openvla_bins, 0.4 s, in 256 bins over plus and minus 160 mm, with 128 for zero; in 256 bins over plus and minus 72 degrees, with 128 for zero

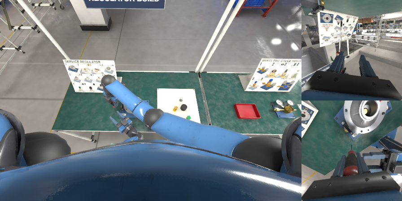R -254 22 798, -14 55 83, 85 50 -19, 30. L -248 106 800, -75 -60 27, -64 56 -53, 49. Base. Camera 942, 0 -45 -89

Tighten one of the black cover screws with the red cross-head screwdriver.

166 63 131 138 114 88 2 126 134 128 128 128 128 132 128 128 128
